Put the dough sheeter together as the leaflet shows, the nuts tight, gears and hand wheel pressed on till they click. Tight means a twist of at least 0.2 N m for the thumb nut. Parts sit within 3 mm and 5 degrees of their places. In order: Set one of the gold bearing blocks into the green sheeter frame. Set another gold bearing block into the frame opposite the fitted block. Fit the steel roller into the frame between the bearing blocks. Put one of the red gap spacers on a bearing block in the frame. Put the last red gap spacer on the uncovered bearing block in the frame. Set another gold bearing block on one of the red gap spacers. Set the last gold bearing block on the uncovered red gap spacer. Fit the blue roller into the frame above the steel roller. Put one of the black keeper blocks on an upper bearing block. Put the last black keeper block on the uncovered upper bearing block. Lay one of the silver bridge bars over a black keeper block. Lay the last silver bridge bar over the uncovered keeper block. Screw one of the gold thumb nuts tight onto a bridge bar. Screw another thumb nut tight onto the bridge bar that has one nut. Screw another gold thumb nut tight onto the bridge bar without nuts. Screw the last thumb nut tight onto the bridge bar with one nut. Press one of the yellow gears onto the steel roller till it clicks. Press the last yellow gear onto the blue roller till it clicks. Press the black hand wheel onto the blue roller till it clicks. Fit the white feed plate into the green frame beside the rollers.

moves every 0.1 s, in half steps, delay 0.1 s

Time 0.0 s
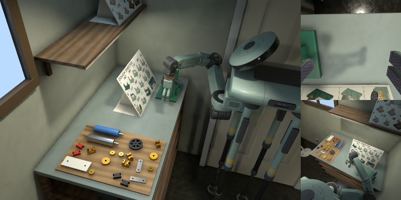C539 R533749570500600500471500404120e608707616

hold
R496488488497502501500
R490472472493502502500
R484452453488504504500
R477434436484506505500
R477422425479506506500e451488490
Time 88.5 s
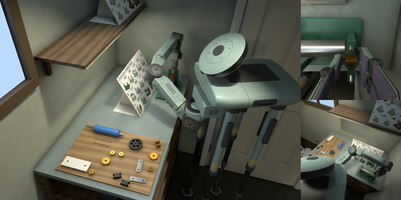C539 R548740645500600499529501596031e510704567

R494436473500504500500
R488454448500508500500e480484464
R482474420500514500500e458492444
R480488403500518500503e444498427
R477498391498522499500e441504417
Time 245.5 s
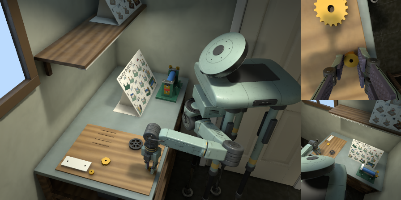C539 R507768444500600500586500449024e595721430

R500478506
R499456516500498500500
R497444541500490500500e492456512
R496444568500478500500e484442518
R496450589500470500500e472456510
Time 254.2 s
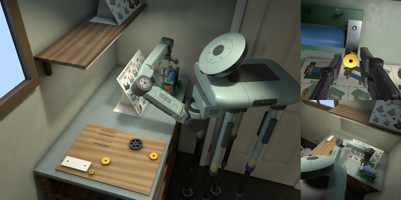C539 R528733604500600500491500400032e492700526

R497500501500392500500e503494497
R500500500500390500500e500500500
R500500500500392500500e497506503
R500500500500392500500e499502502
R500500500500390500500e501498498
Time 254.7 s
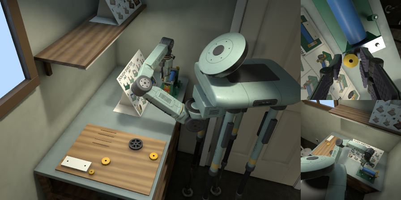C539 R528733604500600500579500438032e492700526

R500500500500392500500e501498498
R500500500500390500500e501498496
R500500500500390500500e501500498
R501500498500390500500e497504501
R500500500500390500500e495506503
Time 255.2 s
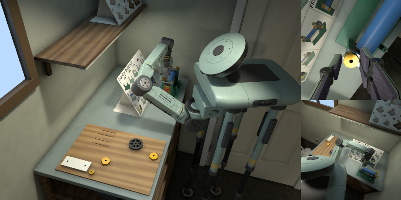C539 R528733604500600500594500533032e493699525

R500500500500392500500e501496498
R500500500500390500500e503496499
R501500498500392500500e500502500
R500500500500390500500e499502502
R500500500500392500500e502498501
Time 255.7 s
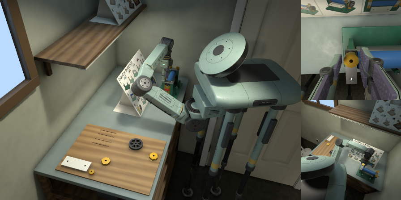C539 R528733604500600500522500598032e492700525

R502500501500390500500e508486494
R500500500500406500487e503494497
R500500500500482500500
R500500500500562500500e480542527
R500500500500602500500
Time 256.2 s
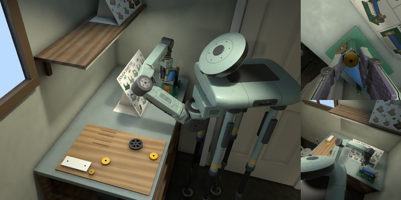C539 R528733604500600500458500591025e491702527

R500500500500612500500
R500500500500612500500e492526518
R500500500500610500494e500502500
R500500500500610500500e500500500
R500500500500610500500e499502502
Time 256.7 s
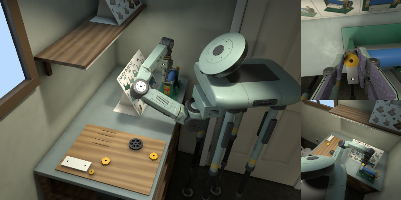C539 R528733604500600500546500589024e489708531

R500500500500610500500e501496498
R500500500500610500500e499502502
R500500500500612500500e499504504
R500500500500614500500e503496499
R500500500500612500500e504490495
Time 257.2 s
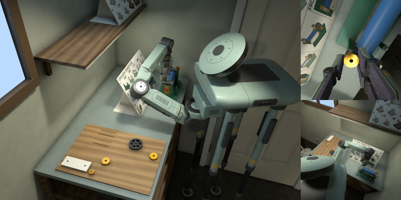C539 R528733604500600500600500508024e489709531

R500500500500612500500e499502502
R500500500500612500500e499502502
R502500501500612500500e503496499
R500500500500610500500e499502502
R500500500500610500500e499502502
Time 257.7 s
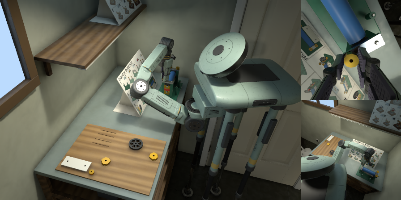C539 R528733604500600500558500418024e489708531

R501500498500612500500e501496498
R501500498500612500500e499502502
R501500498500612500500e499502502
R501500498500612500500e501496496
R501500498500610500500e499502502
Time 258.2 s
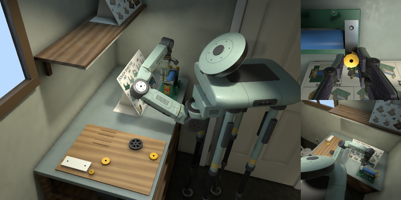C539 R528733604500600500460500408024e489708531

R501500498500612500500e499502502
R500500500500610500500e501498498
R498500499500608500500e499504502
R498500499500612500500
R498500499500606500500
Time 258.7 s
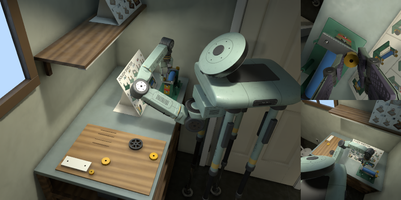C539 R528733604500600500401500484024e489709531

R498500499500564500500
R498500499500524500500
R498500499500504500500
hold
hold
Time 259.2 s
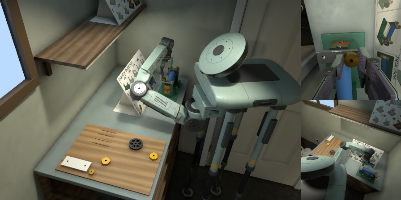C539 R528733604500600500406500535024e487715535

R500500500500500500500
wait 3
R498500499500452500510
R498500499500408500508
R498500499500390500500
R500500500500388500500
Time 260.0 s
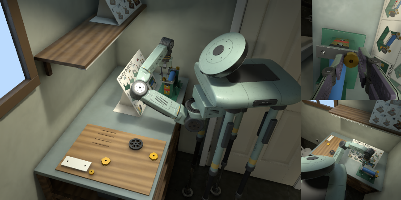C539 R528733604500600500400500504028e488711533

R500500500500388500500e523442463
R500500500500388500500e517458474
R500500500500390500500e508482490
R499500502500390500500e501496496
R500500500500390500500e501498498
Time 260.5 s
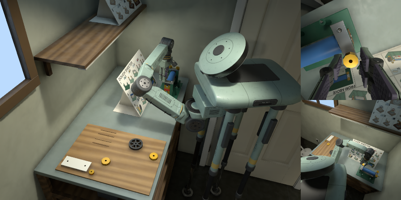C539 R528733604500600500445500416032e492700526

R500498500502388501500e501498496
R500500500502388501500e501498496
R500500500500390500500e497504501
R500500500500388500500e497506503
R500500500500390500500e499502502
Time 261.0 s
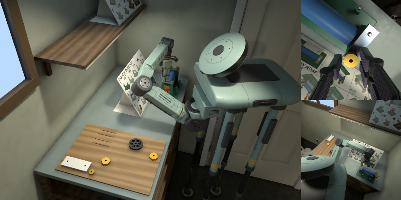C539 R528733604500600500543500410032e492700526

R500500500500388500500e500500500
R500500500500390500500e497504501
R500500500500390500500e501498496
R500500500500390500500e502494494
R500500500500388500500e499500497
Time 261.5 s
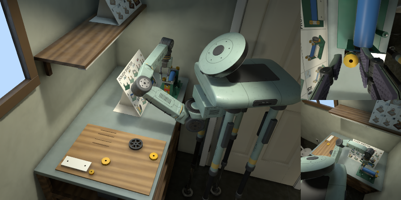C539 R528733604500600500599500489032e492700526

R500500500500390500500e497506501
R500500500500388500500e500502500
R500500500500388500500e501498498
R501500498500390500500e497504501
R500500500500388500500e497506503
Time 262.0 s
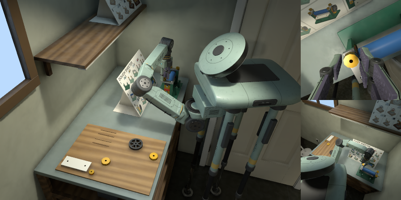C539 R528733604500600500561500579032e492700525

R500500500500390500500e503494499
R500500500500390500500e503494499
R500500500500388500500e509482491
R500500500500406500486e511482491
R500500500500482500500e496510507
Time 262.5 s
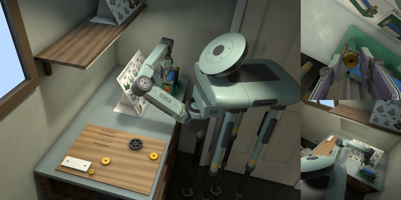C539 R528733604500600500464500593032e493698525

R500500500500562500500
R500500500500604500500e475554532
R500500500500610500500
R500500500500610500500e489530520
R500500500500610500500e495514509
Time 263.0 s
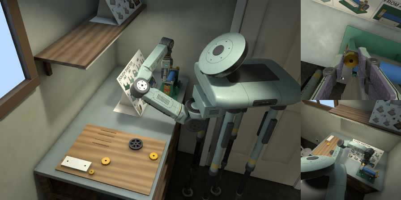C539 R528733604500600500508500600025e489707530

R500500500500612500500e499506504
R500500500500612500500e501496496
R500500500500612500500e500502500
R500500500500610500500e499504504
R500500500500610500500e501496498
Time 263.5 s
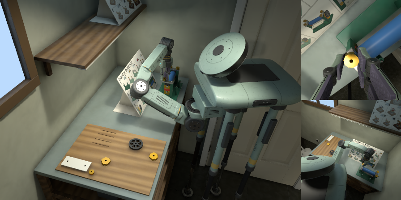C539 R528733604500600500589500545024e489708531

R500500500500610500500e500500500
R500500500500610500500e499504502
R500500500500612500500e501496498
R500500500500610500500e502492494
R501500498500612500500e499502502
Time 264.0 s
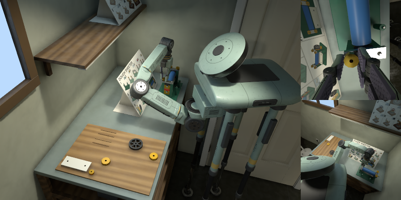C539 R528733604500600500586500449024e489708531

R501500498500612500500e499502502
R501500498500610500500e503496499
R501500498500610500500e499502502
R501500498500612500500e499502502
R501500498500612500500e501496498
